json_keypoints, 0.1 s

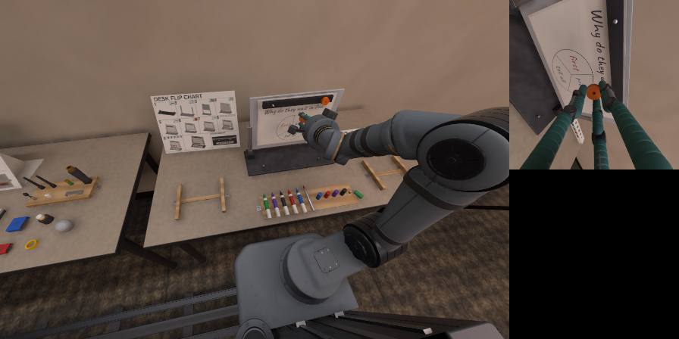R 558 -141 300, 92 -10 -39, 37 55 74, 29. Base. Camera 14 156 734, 60 -11 -79, -17 -98 0
{"arm": {"points": [448.3, -129.6, 345.9, 549.1, -155.2, 281.1, 567.6, -127.8, 317.9]}, "base": [0.0, 0.0, 0.000]}

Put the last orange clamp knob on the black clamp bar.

{"arm": {"points": [452.0, -86.7, 342.5, 566.4, -100.2, 307.4, 570.8, -88.2, 322.8]}, "base": [0.1, -0.1, 0.000]}
